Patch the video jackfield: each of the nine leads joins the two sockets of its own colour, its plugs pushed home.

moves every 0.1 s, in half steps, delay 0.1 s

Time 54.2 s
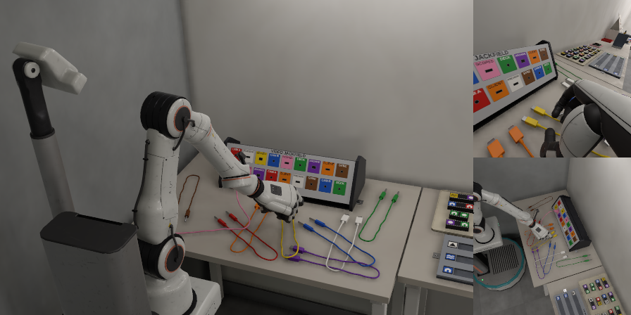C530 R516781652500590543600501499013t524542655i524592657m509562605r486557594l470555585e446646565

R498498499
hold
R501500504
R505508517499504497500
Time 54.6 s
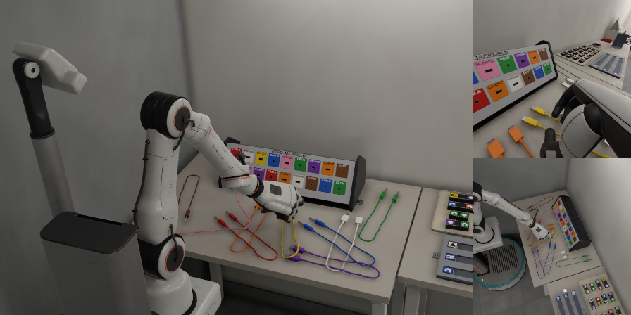C530 R516781652500590543600500498013t524542655i524592657m509562605r486557594l470555585e446646565

R508520526499506497500
R507536528
R505542521500502500500
R502536513
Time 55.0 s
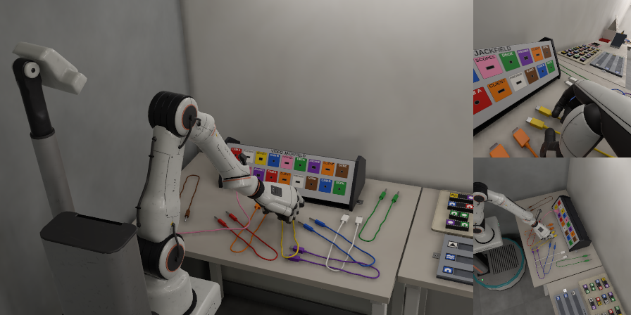C530 R517787658502591542600500496013t524542655i524592657m509562605r486557594l470555585e449649572

R500522513
R500510517
R501502522
R501500522i500499500
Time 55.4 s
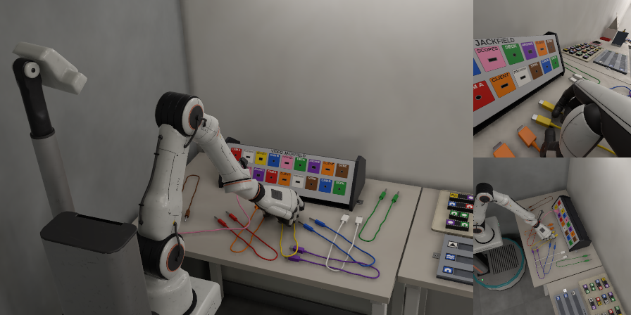C530 R518792661503591542600499495013t524542655i524592657m509562605r486557594l470555585e452652579

R499500515
Ri500499499
R500498500
hold
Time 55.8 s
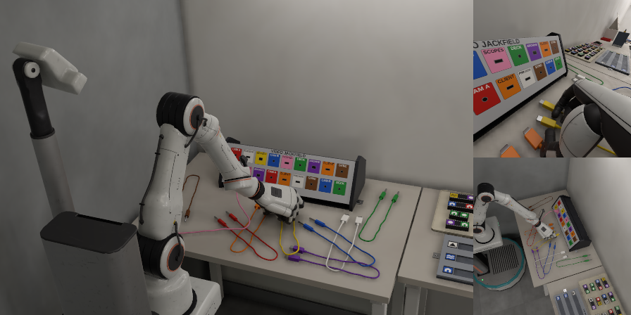C530 R517792664503591542600499495012t524542655i525591656m509562605r486557594l470555585e453653581

hold
hold
Rt500501500i500499501
Rt500505500i500496501
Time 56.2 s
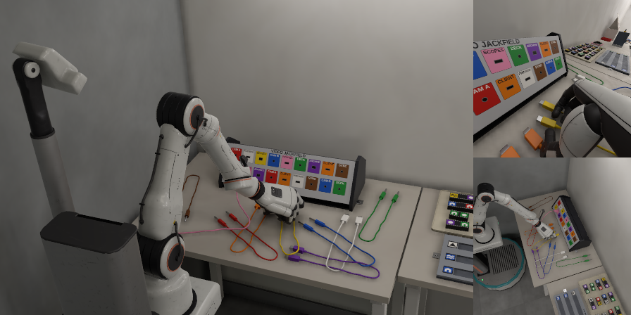C530 R518792664503591542600499495012t524543655i525591656m509562605r486557594l470555585e453653580

Ri500495500
Ri501494500
Rt500503500i501494500
Ri501495500
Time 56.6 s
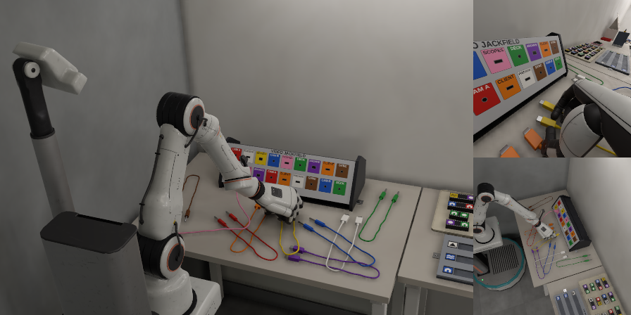C530 R518792664503591542600499495005t524547655i525585657m509562605r486557594l470555585e453653580

Rt500503500i500494500
Rt500501498i500497498m499500499l500500499
Rt501505496i501494496m500500496r500501496l500501497
Rt501509495i502491494m500499495r500500496l501500496
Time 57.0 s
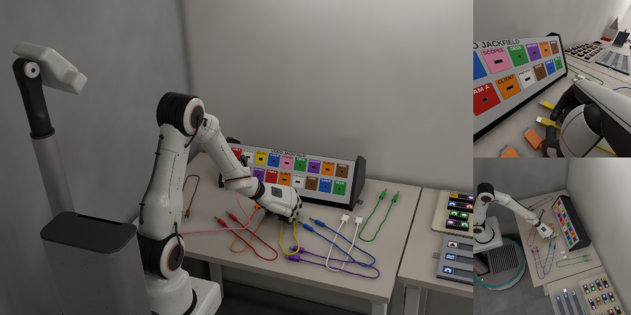C530 R518792664502591542600499495002t524548655i526581657m509562605r486557593l470555584e453653580

Rm500500495r500500496l501501496
Rt501510497i501491496m500500495r500500496l501501496
Rm500500496r500500496
Ri502490496m500500496r500501496l500501497
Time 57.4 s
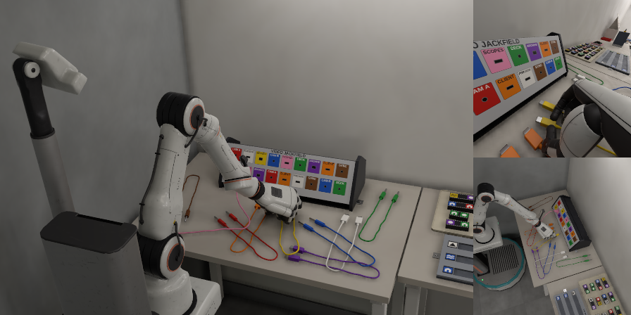C530 R518792664502591542600499495001t524549654i526581656m509562597r486557587l470557578e453653580

Rm500500496r500501496l500501497
Rt502510496i502489495m500500496r500501496l500501497
R501494498t502515493i502486492m500500496r500501496l500501497
R500490500i503485492m500501497l500501497
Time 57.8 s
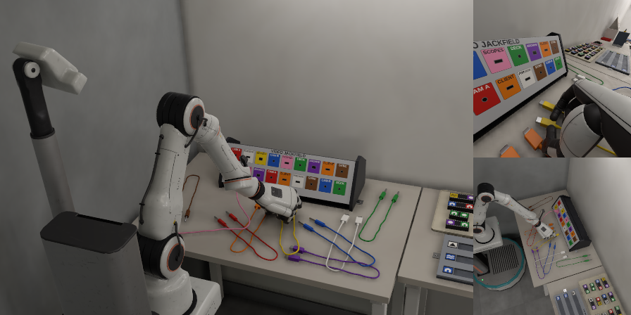C530 R518792664502591542600499495001t524549654i526581657m509562593r486558583l469558575e453653580

R496476501501502498500t502517492i503484491m500502498r499502498
R490460503499504497500m500502498
R476440513496506492500
R460426524493510489500t503517493r500502499
